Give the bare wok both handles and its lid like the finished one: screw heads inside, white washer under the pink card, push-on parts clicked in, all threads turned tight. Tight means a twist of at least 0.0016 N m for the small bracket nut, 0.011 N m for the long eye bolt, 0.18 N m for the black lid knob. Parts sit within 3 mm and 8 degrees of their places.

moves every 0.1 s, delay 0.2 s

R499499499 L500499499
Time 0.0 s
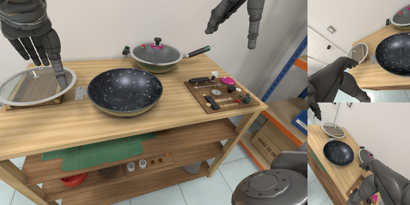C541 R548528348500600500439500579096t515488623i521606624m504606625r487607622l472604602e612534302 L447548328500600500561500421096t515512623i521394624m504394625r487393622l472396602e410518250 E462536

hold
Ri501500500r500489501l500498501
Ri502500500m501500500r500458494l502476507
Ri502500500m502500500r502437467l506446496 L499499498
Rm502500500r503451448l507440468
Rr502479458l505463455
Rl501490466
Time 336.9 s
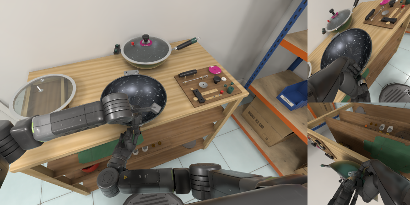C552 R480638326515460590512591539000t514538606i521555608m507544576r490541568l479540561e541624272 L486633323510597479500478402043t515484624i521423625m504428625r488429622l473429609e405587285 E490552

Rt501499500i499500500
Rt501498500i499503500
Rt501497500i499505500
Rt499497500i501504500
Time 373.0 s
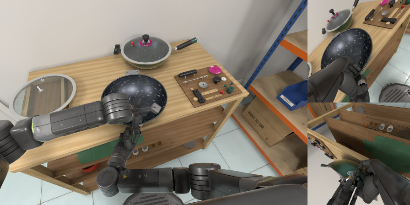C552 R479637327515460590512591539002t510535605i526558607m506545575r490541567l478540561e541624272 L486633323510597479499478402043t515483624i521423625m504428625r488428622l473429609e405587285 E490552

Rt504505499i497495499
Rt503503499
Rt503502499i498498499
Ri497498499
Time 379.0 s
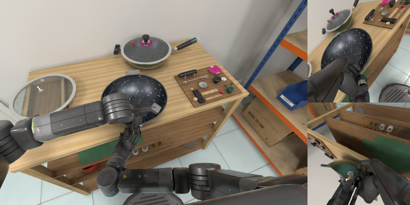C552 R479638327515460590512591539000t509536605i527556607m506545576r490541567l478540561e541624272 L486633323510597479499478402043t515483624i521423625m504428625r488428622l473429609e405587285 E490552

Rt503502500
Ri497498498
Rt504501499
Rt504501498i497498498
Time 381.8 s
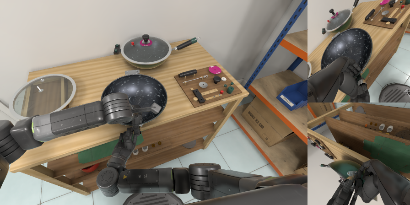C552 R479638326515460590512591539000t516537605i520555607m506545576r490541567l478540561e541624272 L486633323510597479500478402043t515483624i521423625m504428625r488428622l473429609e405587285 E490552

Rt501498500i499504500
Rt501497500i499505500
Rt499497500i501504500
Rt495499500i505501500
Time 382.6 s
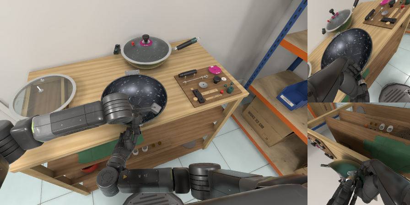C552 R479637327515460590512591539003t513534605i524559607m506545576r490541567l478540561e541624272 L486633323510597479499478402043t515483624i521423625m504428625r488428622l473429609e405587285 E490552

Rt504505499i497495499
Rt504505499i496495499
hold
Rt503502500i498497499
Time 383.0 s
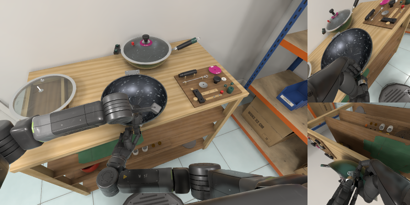C552 R479638327515460590512591539000t510538605i525554607m506545576r490541567l478540561e541624272 L486633323510597479499478402043t515483624i521423625m504428625r488428622l473429609e405587285 E490552

Ri498498498
Rt504501499i497498498
Rt504501498i497498498
Rt504501498i497498498
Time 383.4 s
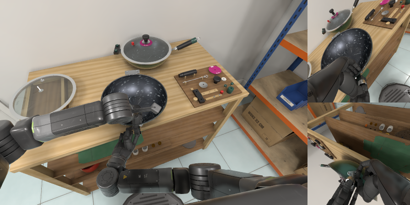C552 R479638326515460590512591539000t512538606i524554608m506545576r490541567l478540561e541624272 L486633323510597479499478402043t515483624i521423625m504428625r488428622l473429609e405587285 E490552

Rt504502498
Rt504502499
hold
Rt501498500i499502500
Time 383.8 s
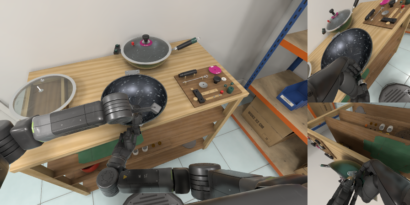C552 R479638326515460590512591539000t516537605i520555608m506545576r490541567l478540561e541624272 L486633323510597479499478402043t515483624i521423625m504428625r488428622l473429609e405587285 E490552

Rt501497500i499505500
Rt500497500
Rt496498500i503503500
Rt492500500i507499500
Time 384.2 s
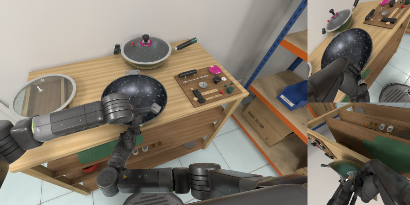C552 R479638327515460590512591539001t518535605i519557607m506545576r490541567l478540561e541624272 L486633323510597479499478402042t515483624i521423625m504428625r488428622l473429609e405587285 E490552

Rt490501500i508497500
Rt493502500i505496500
Rt498503500i501495499
Rt503505500i498495499
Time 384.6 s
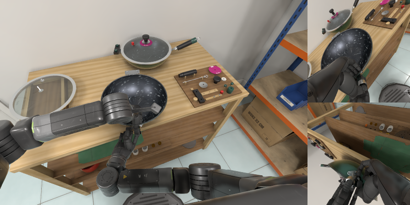C552 R479638327515460590512591539003t511534605i525559607m506545576r490541567l478540561e541624272 L486633323510597479499478402043t515483624i521423625m504428625r488428622l473429609e405587285 E490552

Rt504506499i496495499
Rt504504499
Rt503502499
Rt503501499i498497498
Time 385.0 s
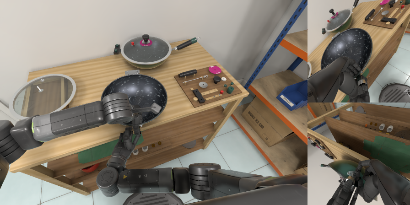C552 R479638327515460590512591539000t511539605i525553607m506545576r490541567l478540561e541624272 L486633323510597479499478402043t515483624i521423625m504428625r488428622l473429609e405587285 E490552

Rt504501499i498498498
Rt504501499i497498498
Rt504502498i497498498
Rt504502498i497498498
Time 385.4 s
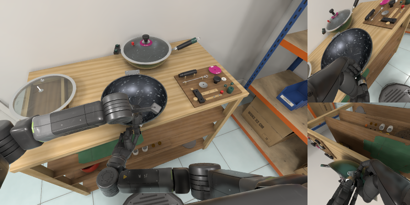C552 R479638327515460590512591539000t513538606i523554608m506545576r490541567l478540561e541624272 L486633323511597479499478402043t515483624i521423625m504428625r488428622l473429609e405587285 E490552

hold
Rt503502499i499497499
Rt501498500i499501500
Rt501497500i499504500
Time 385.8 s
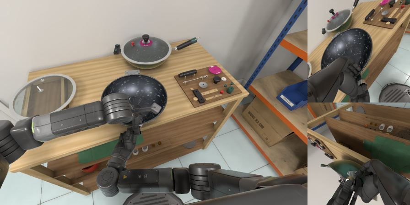C552 R479638327515460590512591539000t517537605i519555607m506545576r490541567l478540561e541624272 L486633323511597479499478402043t515483624i521423625m504428625r488428622l473429609e405587285 E490552

Ri499505500
Rt498498500i502504500
Rt494499500i506500500
Rt491501500i508497500
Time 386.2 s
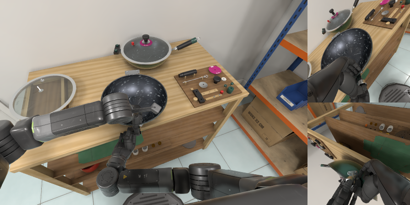C552 R479638327515460590512591539003t518534605i518559607m506545576r490541567l478540561e541624272 L486633323510597479499478402043t515483624i521423625m504428625r488428622l473429609e405587285 E490552

Rt492502500i507496500
Rt496503500i503496499
Rt501504500i499495499
Rt504505499i496495499
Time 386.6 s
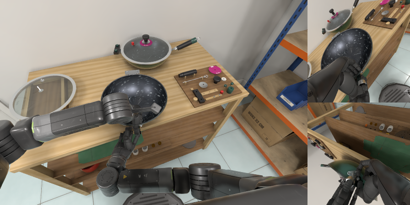C552 R479638327515460590512591539002t510535605i527557607m506545576r490541567l478540561e541624272 L486633323510597479499478402043t515483624i521423625m504428625r488428622l473429609e405587285 E490552

Ri496496499
Rt503502500
hold
Rt503502499i498498498
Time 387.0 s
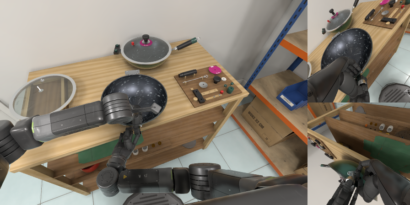C552 R479638327515460590512591539000t511538605i524554607m506545576r490541567l478540561e541624272 L486633323510597479499478402043t515483624i521423625m504428625r488428622l473429609e405587285 E490552

Rt503502499i497498499
Rt504501498
Rt504501498i497498498
Rt504502498
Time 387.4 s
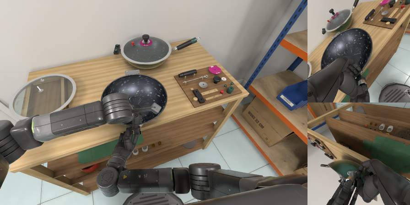C552 R479638327515460590512591539000t513538606i522555608m506545576r490541567l478540561e541624272 L486633323511597479499478402043t515483624i521423625m504428625r488428622l473429609e405587285 E490552

Rt504502499
Rt502499500i499500500
Rt501498500i499503500
Rt500497500i499505500
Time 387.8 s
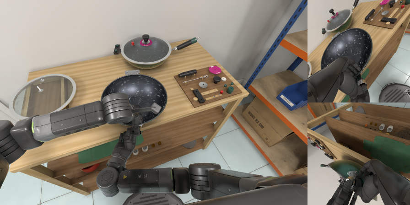C552 R479638327515460590512591539000t517537605i519555607m506545576r490541567l478540561e541624272 L486633323511597479499478402043t515483624i521423625m504428625r488428622l473429609e405587285 E490552

Rt499497500i501504500
Rt495499500i504502500
Rt492500500i507499500
Rt491502500i508497500
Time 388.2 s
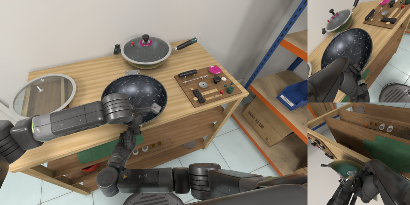C552 R479637327515460590512591539004t518534605i519560607m506545576r490541567l478540561e541624272 L486633323510597479499478402043t515483624i521423625m504428625r488428622l473429609e405587285 E490552

Ri505496500
Rt499504500i500495499
Rt503505500i497494499
Rt504505499i496495499
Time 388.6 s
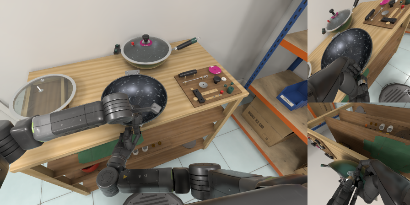C552 R479638327515460590512591539001t508535605i527557607m506545576r490541567l478540561e541624272 L486633323510597479499478402043t515483624i521423625m504428625r488428622l473429609e405587285 E490552

Rt504503500
hold
Rt503501499i497498498
Rt504501498
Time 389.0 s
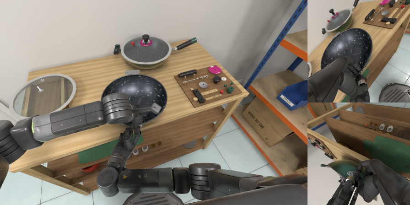C552 R479638327515460590512591539000t511539606i525553608m506545576r490541567l478540561e541624272 L486633323510597479499478402042t515483624i521423625m504428625r488428622l473429609e405587285 E490552

Rt504501498i497498498
Rt504502499i497498499
Rt504502499
hold
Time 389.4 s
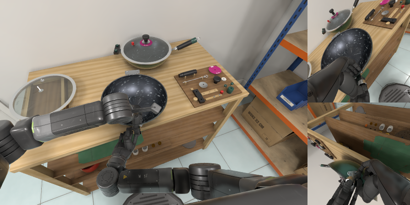C552 R479638327515460590512591539000t514537605i522555608m506545576r490541567l478540561e541624272 L486633323510597479499478402043t515483624i521423625m504428625r488428622l473429609e405587285 E490552

Rt503502499
Rt501498500i499502500
Rt501497499i499505499
Rt500497500
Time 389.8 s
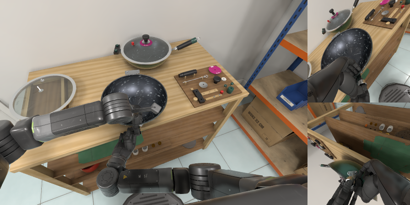C552 R479638326515460590512591539000t518537606i519555608m506545576r490541567l478540561e541624272 L486633323510597479499478402043t515483624i521423625m504428625r488428622l473429609e405587285 E490552

Rt497498500i502503500
Rt493500500i506500500
Rt491501500i508497500
Rt493502500i506496500
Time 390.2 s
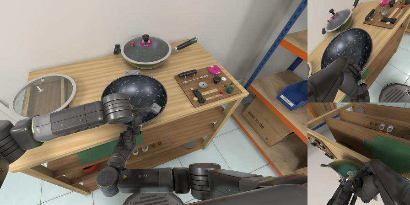C552 R479637327515460590512591539004t517534605i519560607m506545576r490541567l478540561e541624272 L486633323510597479499478402042t515483624i521423625m504428625r488428622l473429609e405587285 E490552

Rt497503500i502496500
Rt501505500i498495500
Rt504505499i497494499
Rt504504500i497496499
